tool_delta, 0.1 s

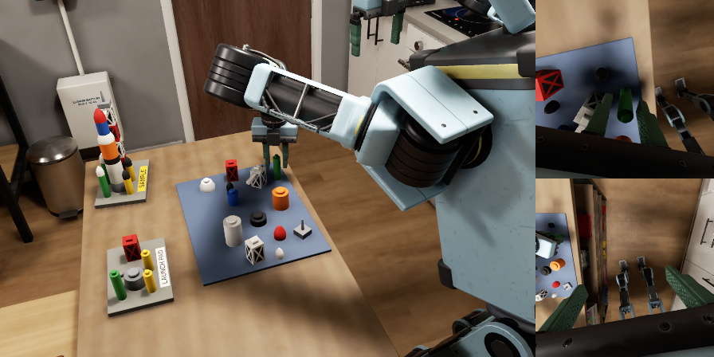R 228 425 1106, 0 100 0, 85 0 52, 110. L -19 708 1055, -1 100 -1, 99 1 -12, 35. Base. Camera 768, -3 58 81, 100 6 0

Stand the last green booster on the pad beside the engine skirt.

R500500500 L500500504500500500500 B500500500
